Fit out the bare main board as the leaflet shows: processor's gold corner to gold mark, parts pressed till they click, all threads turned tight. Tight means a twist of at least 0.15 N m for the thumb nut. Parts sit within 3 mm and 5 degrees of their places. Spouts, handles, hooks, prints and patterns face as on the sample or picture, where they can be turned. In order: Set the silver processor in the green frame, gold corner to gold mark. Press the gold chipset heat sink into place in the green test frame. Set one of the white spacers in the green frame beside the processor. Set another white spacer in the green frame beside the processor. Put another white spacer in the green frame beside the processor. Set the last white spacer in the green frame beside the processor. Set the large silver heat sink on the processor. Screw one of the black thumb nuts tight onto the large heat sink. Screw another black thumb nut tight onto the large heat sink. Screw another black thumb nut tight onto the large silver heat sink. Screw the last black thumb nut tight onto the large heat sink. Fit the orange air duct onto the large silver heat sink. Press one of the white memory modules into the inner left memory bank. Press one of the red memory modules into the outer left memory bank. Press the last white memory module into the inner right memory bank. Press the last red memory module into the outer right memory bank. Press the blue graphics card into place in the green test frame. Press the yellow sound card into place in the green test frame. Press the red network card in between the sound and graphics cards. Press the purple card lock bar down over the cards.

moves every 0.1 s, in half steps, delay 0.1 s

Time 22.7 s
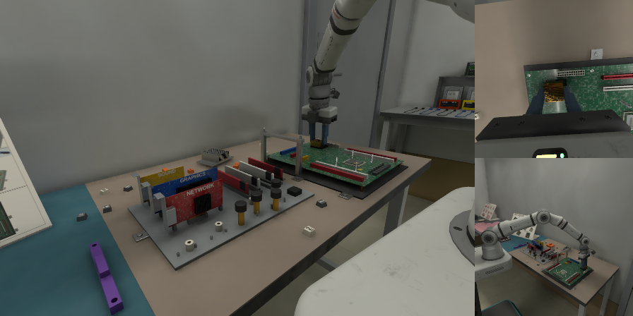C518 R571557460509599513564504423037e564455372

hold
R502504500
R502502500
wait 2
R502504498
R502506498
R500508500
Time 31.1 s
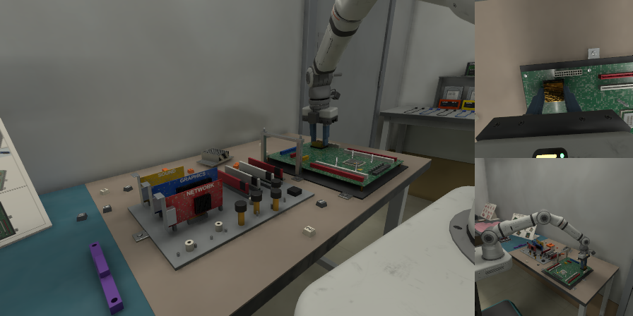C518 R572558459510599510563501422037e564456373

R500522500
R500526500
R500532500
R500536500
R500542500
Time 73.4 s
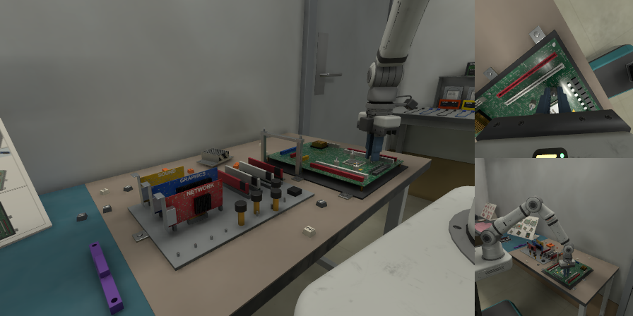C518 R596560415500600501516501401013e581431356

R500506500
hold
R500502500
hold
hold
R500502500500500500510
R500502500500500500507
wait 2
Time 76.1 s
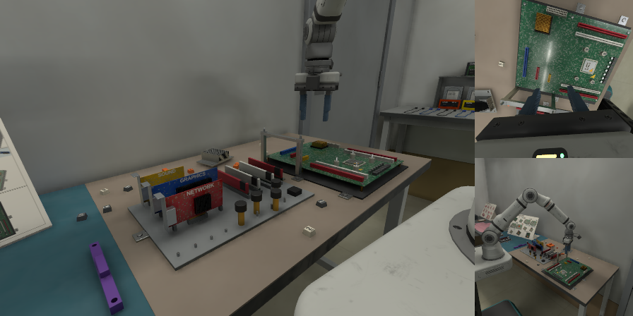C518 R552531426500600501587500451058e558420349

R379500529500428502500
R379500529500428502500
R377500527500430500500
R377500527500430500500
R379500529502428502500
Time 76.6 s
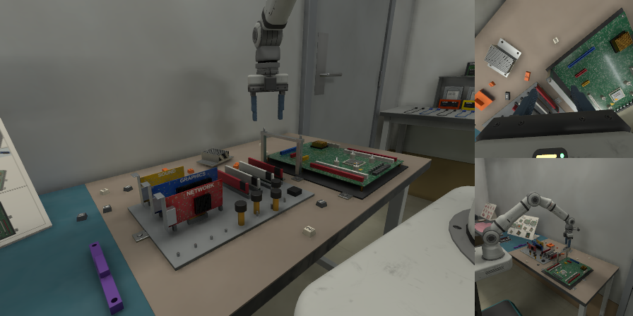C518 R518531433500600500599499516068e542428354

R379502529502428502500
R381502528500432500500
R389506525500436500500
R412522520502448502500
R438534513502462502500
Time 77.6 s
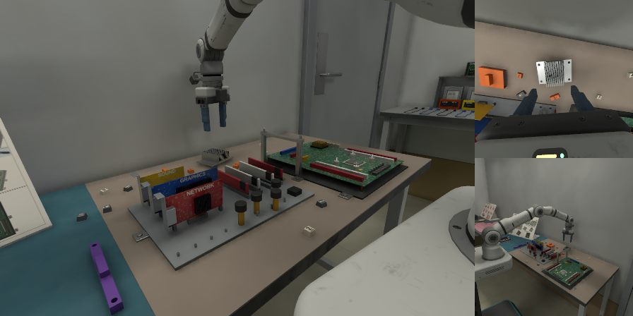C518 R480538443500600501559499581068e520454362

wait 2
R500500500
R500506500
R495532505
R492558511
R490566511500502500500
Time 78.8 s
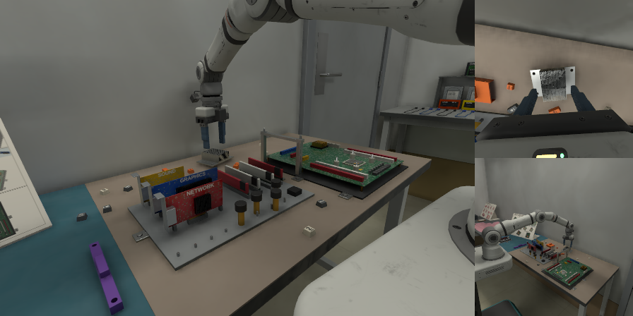C518 R479553445500600501560499580068e518465366

hold
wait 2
R500504500
R500508500
R500520500
R500530498500500502500
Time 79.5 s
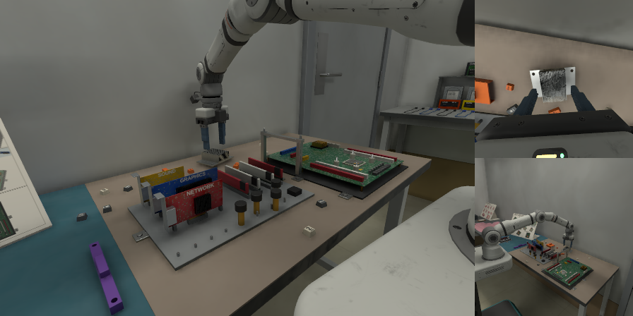C518 R479554445500600501560499580068e518466366

R500536498
R500534500
R500524500
R500514500
hold
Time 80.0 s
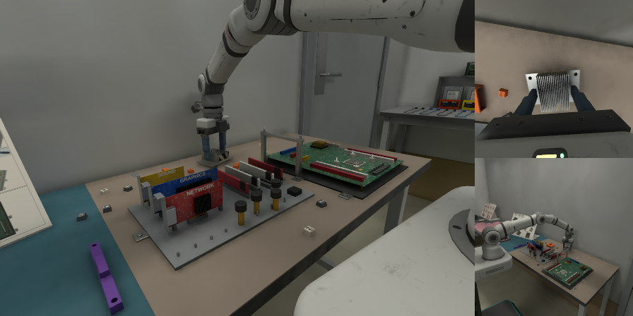C518 R479563445499600501560500580068e518470367

hold
R500498500500500500479
hold
hold
hold
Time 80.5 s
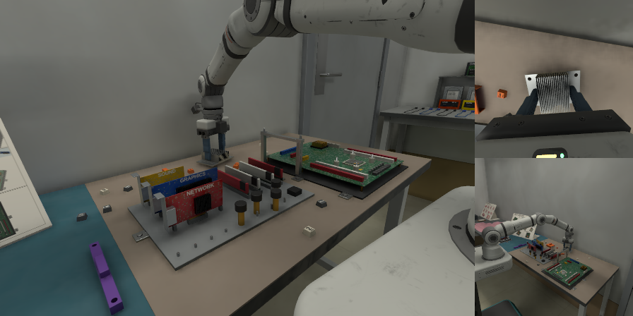C518 R478563445499600501560500580057e518471367

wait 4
R500492500
R504478499
R519446495
R542418488500502500500
R574396478500506500500
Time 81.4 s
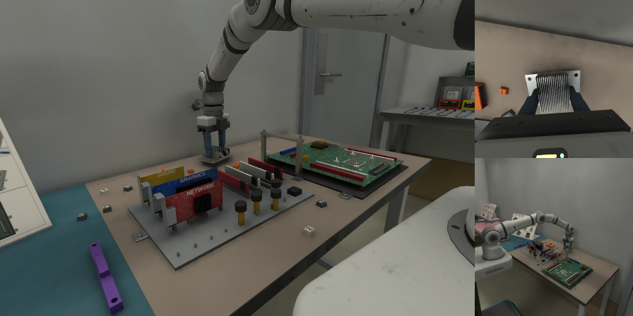C518 R480558445499600501560500580056e519466367

R599390469500508500500
R616386464500508500500
R625392461500508500500
R627408461498508498500
R627428461498508498500
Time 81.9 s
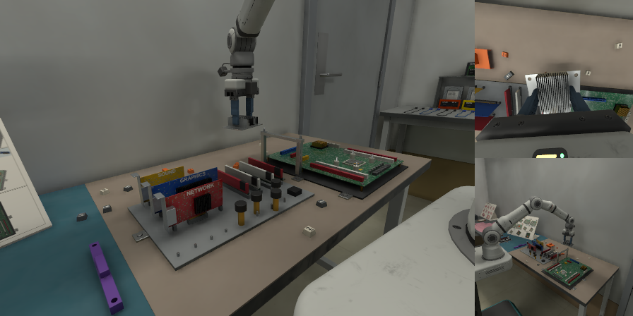C518 R506531437498600502565500576056e535433356

R627458461500508500500
R627482461500508500500
R627498459498508498500
R627510461498508498500
R627534461500510500500
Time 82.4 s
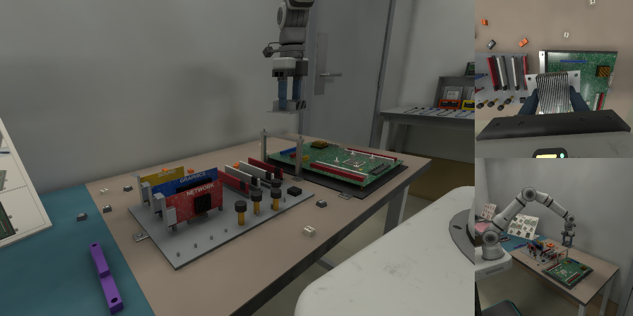C518 R540521426499600501571500571056e552417345

R627558461500510500500
R622582463500508500500
R614594464500506498500
R591590470500506498500
R564574479
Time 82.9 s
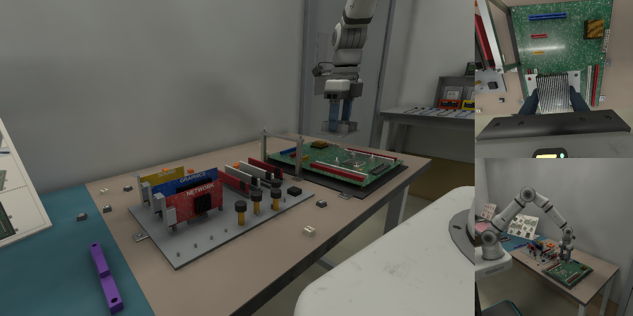C518 R571536417499600502576500565056e568418347

R534548489500502500500
R513526496
R502508500
R500500500
hold
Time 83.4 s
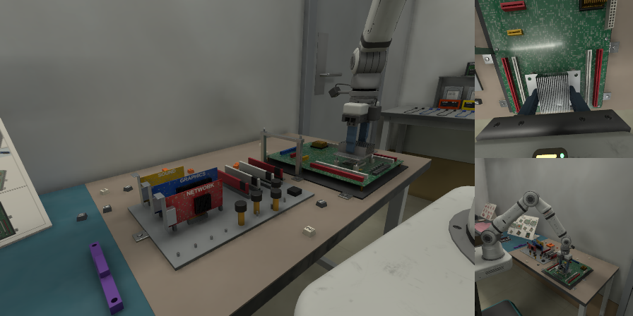C518 R583551413499600502577500563056e573423351

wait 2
R500500500
R500504500
R500506500
R500506500
R500504500
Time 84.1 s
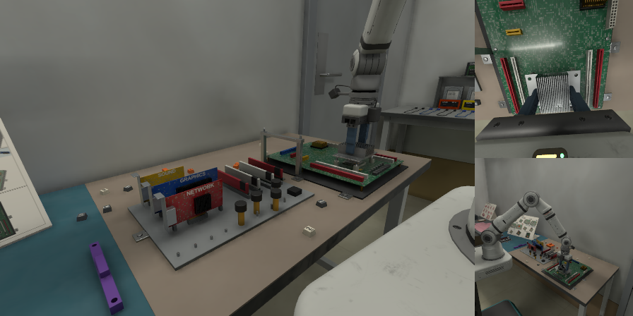C518 R583552413499600501577500563056e573424352

R500506500
R500506500
R500508498
R500508498
R500508498
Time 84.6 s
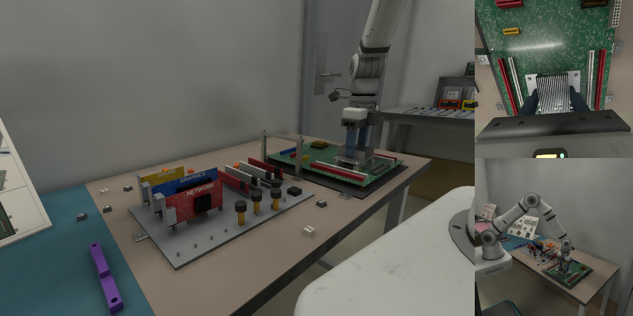C518 R583554413499600502577499563056e574425353

R500504500
hold
R500500500500500498500
hold
hold
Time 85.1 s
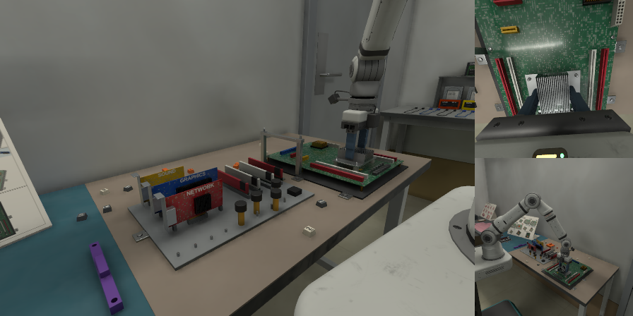C518 R583556413500600501577500563056e574426354

hold
R500498500500500500500
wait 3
R500500500500500500510
R500500500500500500506
hold
hold
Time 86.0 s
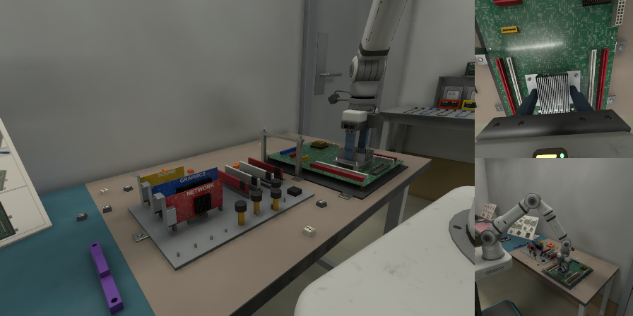C518 R583556413499600501577500563062e574426354

hold
hold
R500488500
R500476500
R496460497
R489454492500498500500
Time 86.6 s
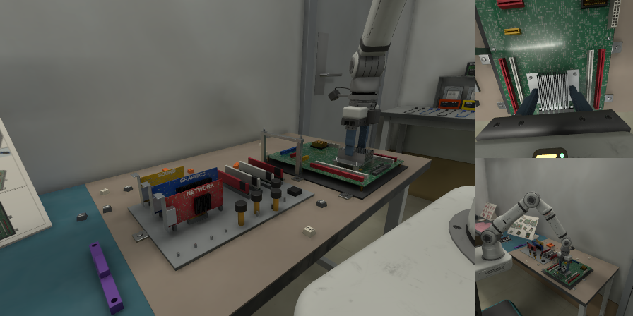C518 R583552413499600501577500563062e573425353

R467466477500492500500
R443484462500486500470
R416496448500480498500
R400498435500476500500
R391500428500474500500
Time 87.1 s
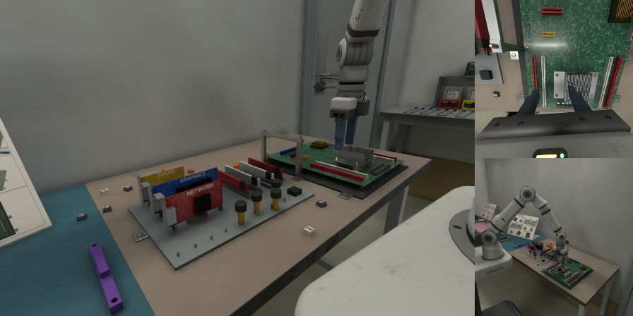C518 R568546404500600501569499572054e566417345

R389500426500474500500
R389500426498474500500
R389498428498474502500
R391500430500474502500
R395500431500474502500
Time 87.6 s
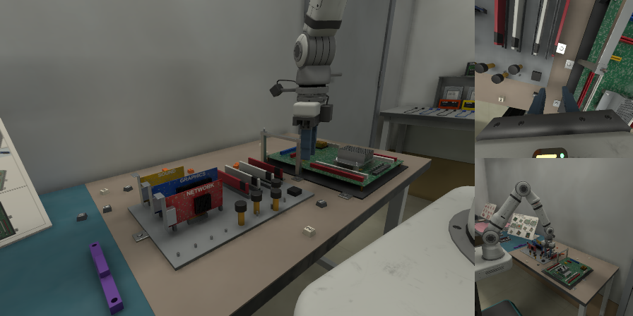C518 R538546384500600501549499587032e551410336

R411504443500478500500
R435508457500484500500
R463516477498492502500
R483518490498496502500
R494512497
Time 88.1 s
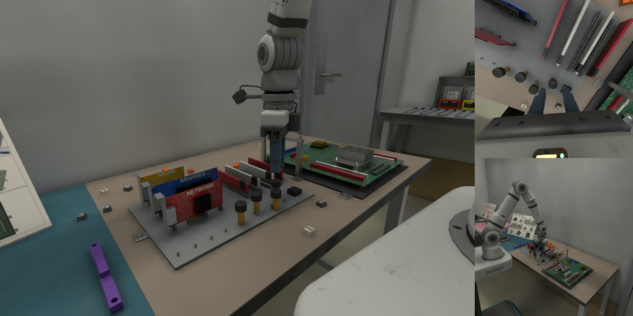C518 R520549372500600501536499593032e539409330

R498504500
hold
hold
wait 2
R500502500
R500508500
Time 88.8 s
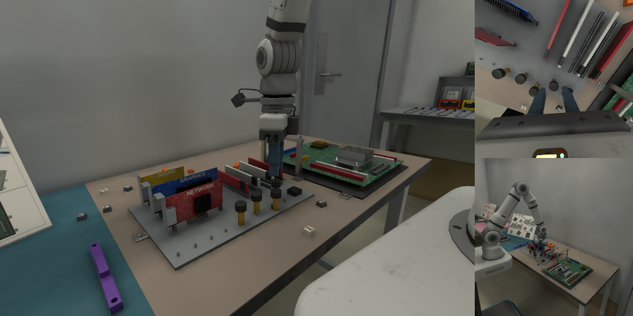C518 R520550372500600501535499594032e538410332

R500518500
R500526500
R500530500
R500528500
R502520500
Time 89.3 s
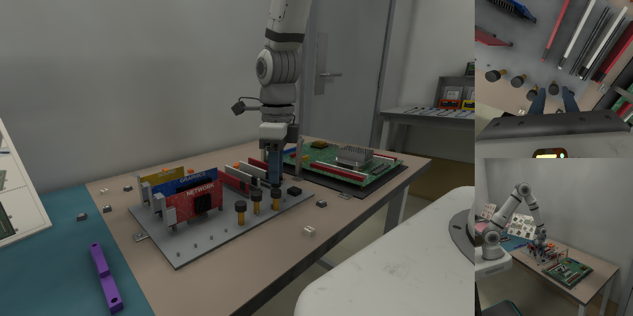C518 R520555372500600501535499594032e536413336

R500510500
hold
R500500500
R502500500500500502485
hold
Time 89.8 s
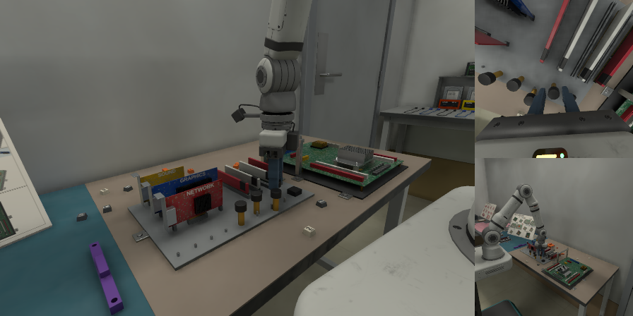C518 R520558372500600501535499594032e535415338

hold
hold
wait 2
R498498500500500500495
hold
hold
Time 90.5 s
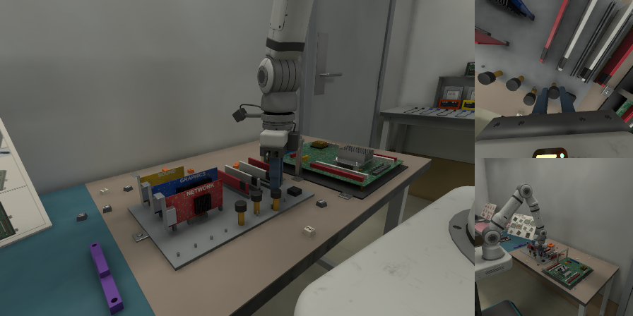C518 R520558373499600501535500594022e536415338

hold
R502492500
R506480503500496500500
R516456512500484500500
R531436525500470500500
R555436542500448500500
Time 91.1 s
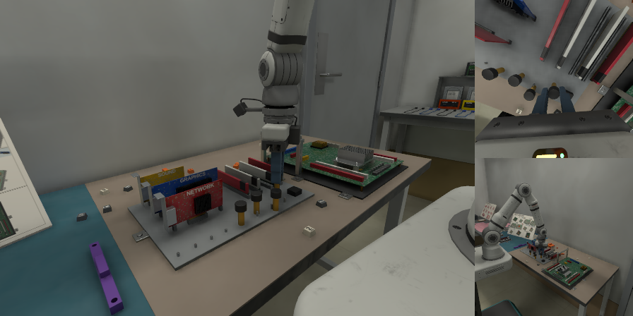C518 R521553374499600501530500595022e538412335

R577452559500428500500
R589474571500416500500
R594490576500410498500
R598498576502406498500
R598500576502406500500
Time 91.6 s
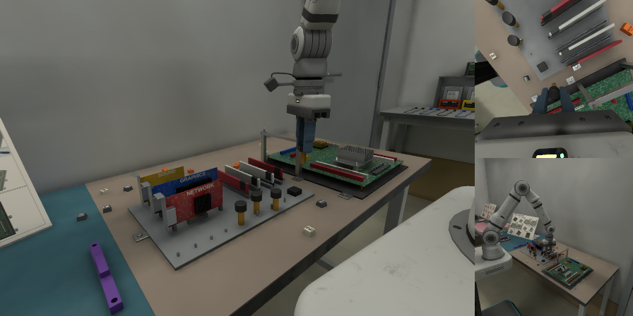C518 R541543389499600500466500594022e552410335

R595502574500410500500
R589502571502414498500
R571506556502430498500
R551510539502450500500
R527514522502472500500
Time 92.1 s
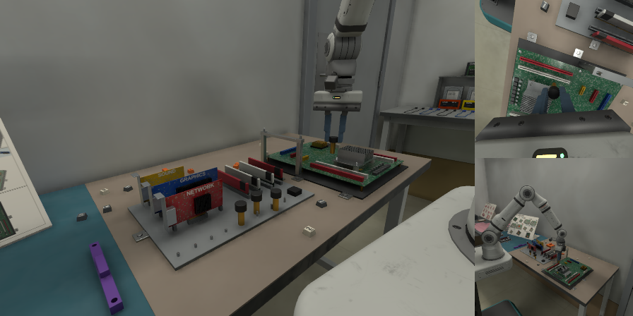C518 R565543408500600500409500542022e564417345

R511516510500488498500
R502512500500496498500
R500504500
hold
hold
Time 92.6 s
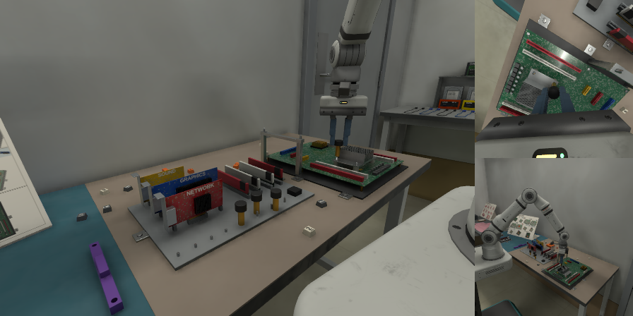C518 R569546411500600500404500529022e565420348

hold
R500500500
R500502500
R500504500500500502500
R500504500
R500504500
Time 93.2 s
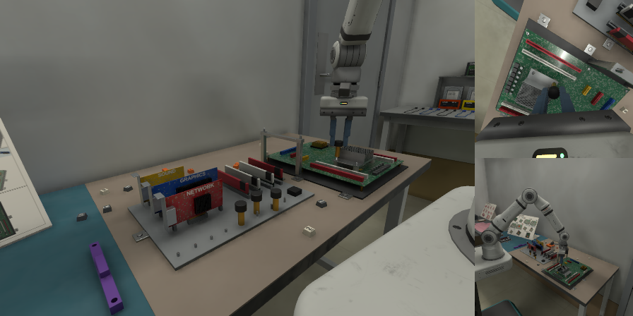C518 R569547411500600501404500529022e566420349

R500506500
R500508500
R500508500
R500506500
hold
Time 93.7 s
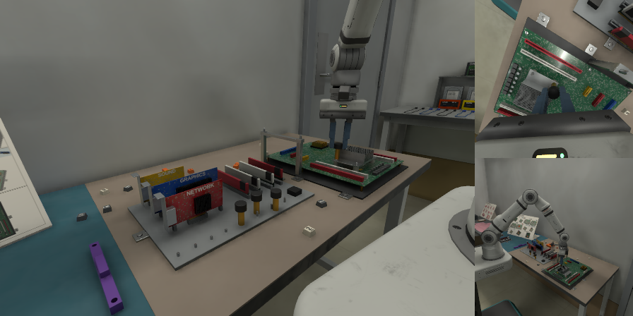C518 R569549411500600500404499529022e566421350

hold
R500504500500550500500
R500504500500600500500
R500504500500620498500
R500504500500620498500
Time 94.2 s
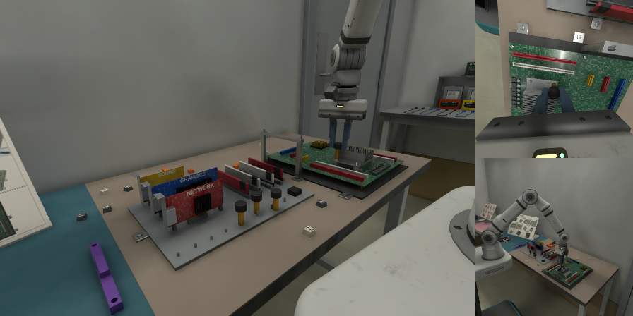C518 R569549411499600501421499561022e566421350

R500504500498622500500
R500504500498622500500
R500504500498622500500
R500504500498622500500
R500504500498622500500
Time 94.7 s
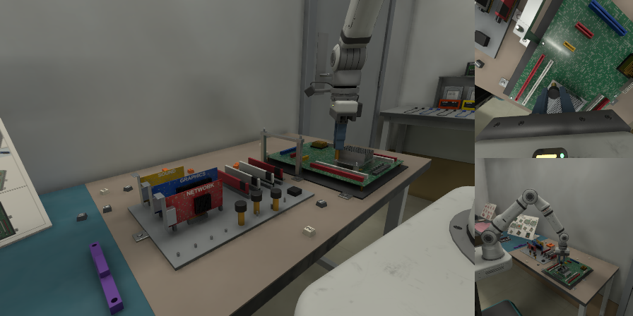C518 R569549411499600501531499595022e566421350

R500504500498622500500
R500504500498622500500
R500504500498622500500
R500504500498622502500
R500504500498622502500
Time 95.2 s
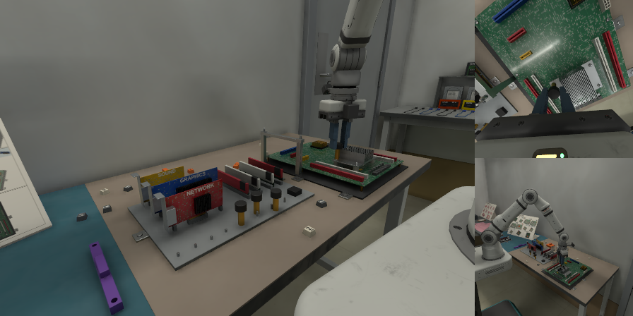C518 R569549411500600501599500514022e566421349

R500504500498622502500
R502504500498622502500
R502504500498622502500
R502504500500622500500
R502504500500622500500
